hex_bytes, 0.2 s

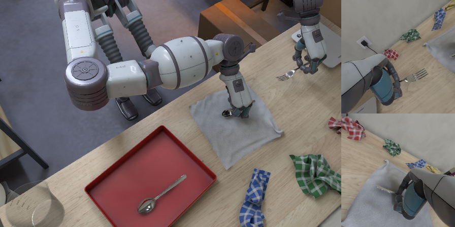R 235 930 551, 0 100 0, 31 0 -95, 0, tips 25 46 132, 28 67 135, 9 55 78. L 486 870 702, 0 100 -1, -49 1 87, 0, tips 24 -47 133, 28 -67 135, 9 -56 79. Base. Camera 1790, 0 87 50, 100 0 0

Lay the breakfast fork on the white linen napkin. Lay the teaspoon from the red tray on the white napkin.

801800847800800800FFF800800800800800800800800800800800800800800800FFF80F7F6802800800800800800800800800800
